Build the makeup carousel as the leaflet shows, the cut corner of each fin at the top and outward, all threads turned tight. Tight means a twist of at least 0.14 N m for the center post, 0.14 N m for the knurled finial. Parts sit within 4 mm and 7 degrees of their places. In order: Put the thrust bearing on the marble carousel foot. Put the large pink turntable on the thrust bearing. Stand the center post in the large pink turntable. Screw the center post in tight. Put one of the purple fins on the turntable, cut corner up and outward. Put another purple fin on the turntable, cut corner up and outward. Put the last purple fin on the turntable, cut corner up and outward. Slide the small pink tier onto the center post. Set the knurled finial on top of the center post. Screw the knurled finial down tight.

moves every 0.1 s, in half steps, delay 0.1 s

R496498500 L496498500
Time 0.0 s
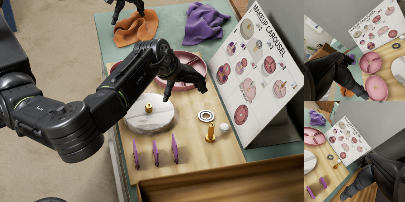C545 R520723483500600500587500550081t513490603i518589604m503590605r489590602l476588586e463675406 L481725570500600500413500450080t513510603i518411604m503410605r489410602l476412586e400667604

B500500496
B502500486
R497498499 B504500473
L500500500 B506500459
B507500447
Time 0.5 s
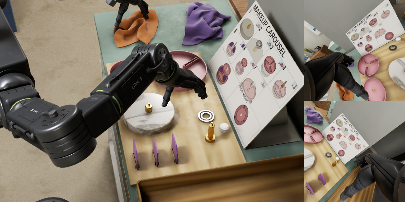C545 R519723471500600500591500541081t513490603i518589604m503590605r489590602l476588586e457675400 L489724562500600500409500459080t513510603i518411604m503410605r489410602l476412586e409667603

B508500438
B509500431
B509500426
B510500424
B510500425
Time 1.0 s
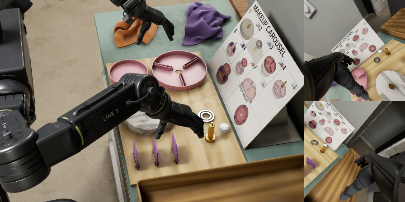C545 R514723441500600500598500519081t513490603i518589604m503590605r489590602l476588586e434675386 L505724536500600500402500481080t513510603i518411604m503410605r489410602l476412586e440667594

B509500429
B508500435
B507500444
B506500455
B504500468
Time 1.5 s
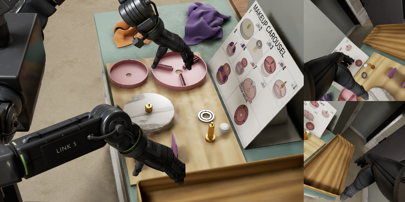C545 R502723414500600500600500496081t513490603i518589604m503590605r489590602l476588586e412675378 L515724509500600500400500504080t513510603i518411604m503410605r489410602l476412586e464667580

B503500482
hold
hold
hold
hold
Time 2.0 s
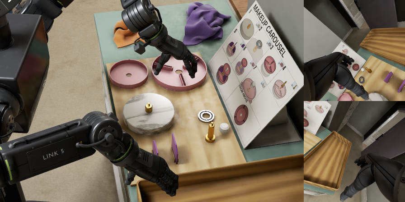C545 R500723411500600500600500493081t513490603i518589604m503590605r489590602l476588586e409675378 L516724505500600500400500507080t513510603i518411604m503410605r489410602l476412586e468667578

hold
hold
R498494501 L498496501
R498482504e503484501 L498484504e502486499
R498464504e503466501 L498464504e502468499
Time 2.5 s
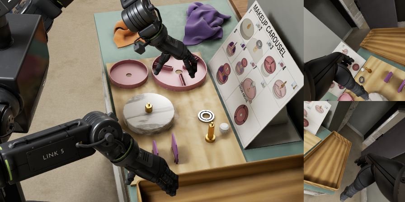C545 R500722411500600500600500493081t513490603i518589604m503590605r489590602l476588586e409674378 L516724505500600500400500507080t513510603i518411604m503410605r489410602l476412586e467667578

R497448502e501450502 L498446504e500452500
R497438502e502444503 L497436502e499446498
R497438502e502444503 L497438502e499448498
R497444502e502446503 L497446502e502450499
R497452502e503448501 L498454501e503452498
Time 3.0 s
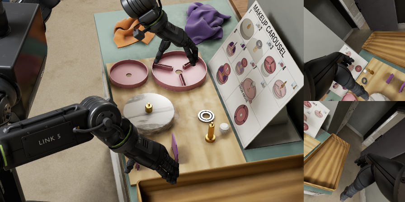C545 R500710411500600500600500493081t513490603i518589604m503590605r489590602l476588586e409663378 L516711505500600500400500507080t513510603i518411604m503410605r489410602l476412586e467655578

R499464503e504454500 L499466503e506456498
hold
hold
R497498502
L497498502
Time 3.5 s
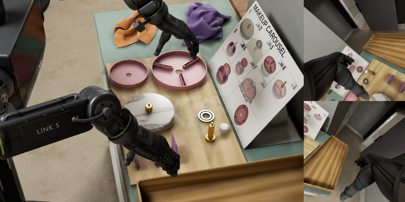C545 R500706411500600500600500493081t513490603i518589604m503590605r489590602l476588586e409658378 L516707505500600500400500507080t513510603i518411604m503410605r489410602l476412586e468650578

hold
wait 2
Lr500504501
Li501500500m501500500r500524499l501513505
Li502500500r501551481l504539502
Lm502500500r502550460l506553481
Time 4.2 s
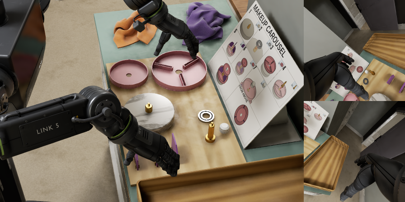C545 R500706411500600500600500493081t513490603i518589604m503590605r489590602l476588586e409658378 L516707505500600500400500507080t513510603i519411604m504410605r489449594l478438591e468650578

Lr503530456l504541462
Ll503517464
Ll501502482
Lr500500496
L500506504t500496501i500507501m500504500l500500497
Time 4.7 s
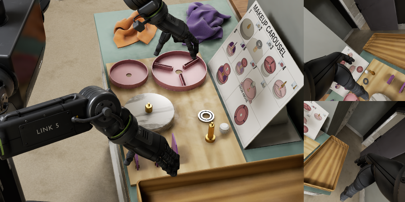C545 R500706411500600500600500493081t513490603i518589604m503590605r489590602l476588586e409658378 L516707505500600500400500507080t513511603i520411604m505410605r492466556l482468553e468650578

L506522510500502500500t500490501i500508501m500510500r500500499
L515544519500504500500t500489501m500512500
L527574531500508500500t500494500i500505500m500505500
L536596538500510500500t500496500i500505500m500504500
L540612544500512500500t500493501m500503500e525560524
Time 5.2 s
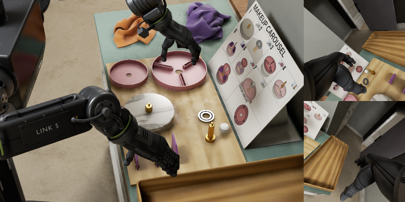C545 R500706411500600500600500493081t513490603i518589604m503590605r489590602l476588586e409658378 L520719509499600500401499511066t513500604i520422605m505421605r492466555l482468550e471656581

L541616545499512498500t500498500i500501500m500501500e522562524
L541618545499512498500i500501500m500501500e522564519
L541616545499512498500
L542616544500512500500e521588525
L542618544500512500500
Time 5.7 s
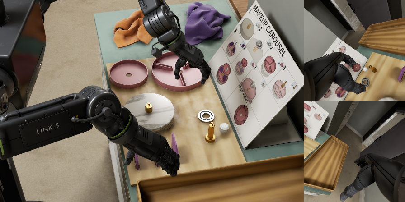C545 R500706411500600500600500493081t513490603i518589604m503590605r489590602l476588586e409658378 L530744518499600500402499520061t513498604i520424605m505423605r492466555l482468550e475671586

L543618546499512498500
L543618546499510498500
L543618546499510498500e508588509
L541614542499510498500
L537608540499510498500
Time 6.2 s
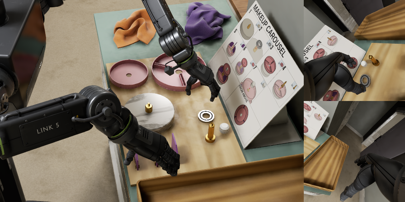C545 R500706411500600500600500493081t513490603i518589604m503590605r489590602l476588586e409658378 L540770527499600500404499528062t513498604i520424605m505423605r492466555l482468550e478690588

L530594533501508497500
L520576520501506497500
L509552511
L503528505
hold
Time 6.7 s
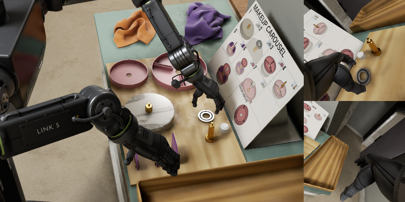C545 R500706411500600500600500493081t513490603i518589604m503590605r489590602l476588586e409658378 L544786532499600500405499532062t513498604i520424605m505423605r492466555l482468550e479700586

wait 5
L497498502
hold
hold
hold
L500510500
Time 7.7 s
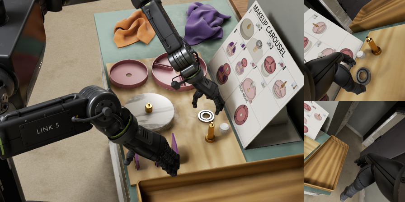C545 R500706411500600500600500493081t513490603i518589604m503590605r489590602l476588586e409658378 L544786532500600500405500532062t513498604i520424605m505423605r492466555l482468550e479701586

L500522500
L500534500499502498500
L500536500
L500532500
L498524501
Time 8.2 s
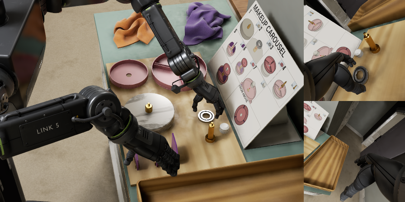C545 R500706411500600500600500493081t513490603i518589604m503590605r489590602l476588586e409658378 L545793531500600500406500533062t513498604i520424605m505423605r492466555l482468550e480705584

L498514501e504508491
Le503502493
hold
hold
hold
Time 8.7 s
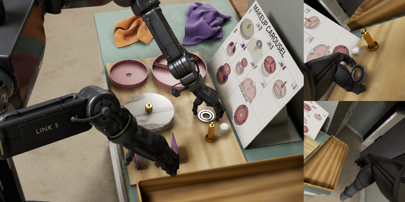C545 R500706411500600500600500493081t513490603i518589604m503590605r489590602l476588586e409658378 L545794531501600500406501533061t513498604i520424605m505423605r492466555l482468550e480706583

L497500502
L497496502t500497500i500503500m500503500
Lt500494500i500505500m500505500
hold
Lt500495500i500505500m500505500
Lt500495500i500505500m500505500
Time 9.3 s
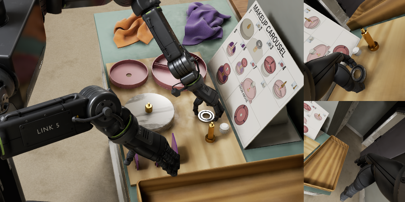C545 R500706411500600500600500493081t513490603i518589604m503590605r489590602l476588586e409658378 L545794532500600500406500533051t513493604i520429605m505428605r492466555l482468550e480706584

Li500505500m500505500
Lt500499500i500501500m500500501
Lt500493500i500502500m500501500r500500499l501499499
Lt500489500i500503500m500503500r500500497l501500498
Lm500504499
L498494501i500505500m500505499l501500498
L496478500t501491499r500500498l501500498
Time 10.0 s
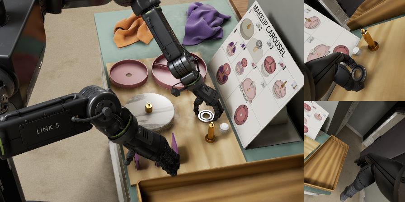C545 R500706411500600500600500493081t513490603i518589604m503590605r489590602l476588586e409658378 L545794531500600500406500533048t513491605i520430605m505430605r492466553l482467548e480706584

L491460501r500500498
L472444501500504500500r500500498l500500498
L449436502500508500500e483456540
L423442502500512500500r500500498l500500498e473458550
L401454501498514501500e462470560
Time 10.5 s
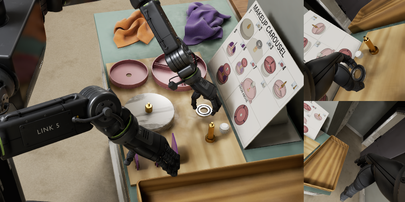C545 R500706411500600500600500493081t513490603i518589604m503590605r489590602l476588586e409658378 L540784531501600500407501536048t513491605i520430606m505430605r492466551l482467546e477698591

L390464502499516503500e459476559
L385466502499518503500r500499498l500499499
L384468500501520502500
L382470501500518500500
L384476500500518500500
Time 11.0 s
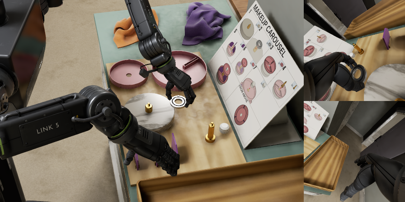C545 R500706411500600500600500493081t513490603i518589604m503590605r489590602l476588586e409658378 L516776532501600500412501547048t513491605i520430606m505430605r492466548l482466544e466695604

L388484500499518503500
L416504502499514503500r499499499l500499499e465520527
L446522501
L474524500
hold
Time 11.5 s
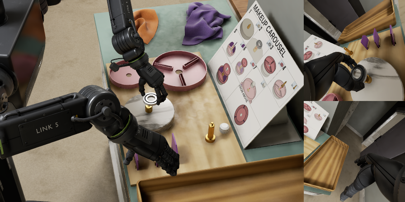C545 R500705411500600500600500493081t513490603i518589604m503590605r489590602l476588586e409657378 L498775532501600500417501555048t513491605i520430606m505430605r491465547l482465543e459699610

L496504500
hold
hold
hold
hold
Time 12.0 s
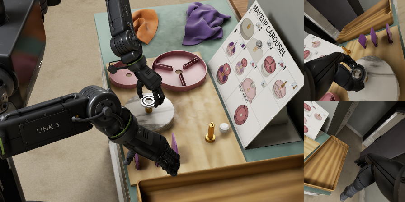C545 R500705411500600500600500493081t513490603i518589604m503590605r489590602l476588586e409657378 L497777532500600500417501555048t513491605i520430606m505430605r491465547l482465543e459699610

L499508503500502500500
L499518503501502502500
L499522503
L498520501
L498518501
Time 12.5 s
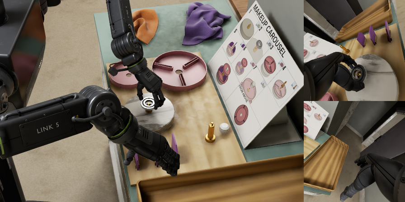C545 R500706411500600500600500493081t513490603i518589604m503590605r489590602l476588586e409657378 L498780532499600500417499556048t513491605i520430606m505430605r491465547l482465543e460701609

L498518501
L498520501
L498522501
L498522501
L498518501
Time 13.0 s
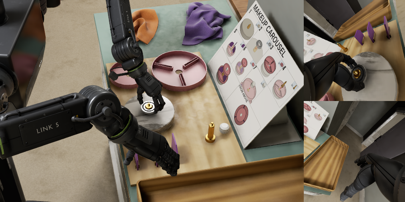C545 R500706411500600500600500493081t513490603i518589604m503590605r489590602l476588586e409657378 L498785532499600500417499556048t513491605i520430606m505430605r491465547l482465543e461704609

L498512501
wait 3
Lt501495500i499503500m500502500
Lt500501500i500500501m500501500
Li500499500m500499500
Lt500501500i500498500m500498500
Lt500502500i500497500m500497500
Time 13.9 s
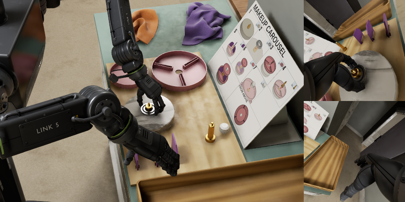C545 R500705411500600500600500493081t513490603i518589604m503590605r489590602l476588586e409657378 L498786532500600500417500556052t513493605i520429606m505429605r491465547l482465543e461705608

Lt500503500i500496500m500496500
Lt500505500i500493500m500493500r500501503l500500501
Li500492499l500502505
L497500499t499502500i500493499r500501506
L497498499i500498499l500501502
L497490499i500501500l501500501
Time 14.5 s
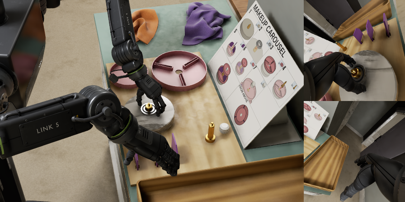C545 R500706411500600500600500493081t513490603i518589604m503590605r489590602l476588586e409657378 L498786532500600500417500556063t513498605i520421605m505423605r491466553l481467547e461705608

L498478501i500503500m500498500r500500502l501500501
L498458501m500500501l501501502
L499442503500502500500t500503500i500498500m500498500r500500502l500500501e491464513
L506432513500508500500t500509500i500491500m500493500l500500501
L517434527500516500500t500512499i500488500m500489500l500500501e473454524
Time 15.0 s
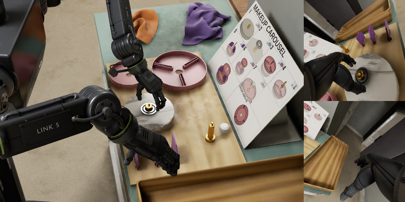C545 R500706411500600500600500493081t513490603i518589604m503590605r489590602l476588586e409658378 L498776533500600500419500558074t512504605i520417605m505418605r491466555l482467549e459699610

Re504498502 L537460555501530502500m500491500e462466529
Re503498501 L554492582501544502500e464478525
Re504498502 L565514594498550501500e478486514
L570518595499550498500e490500506
L573520596498550497500e496530500
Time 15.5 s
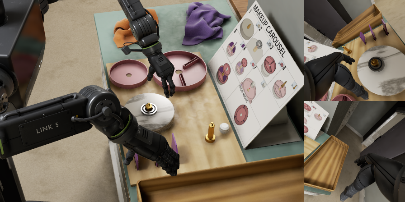C545 R500705411500600500600500493081t513490603i518589604m503590605r489590602l476588586e409658378 L511775551499600501442498581080t512510603i520413605m505411605r491466555l482468550e453694615

L572524599499552498500e509544492
L571526600499554498500e528546480
L567526595498554497500e545544467
L555528574498546497500
L536532548498530497500
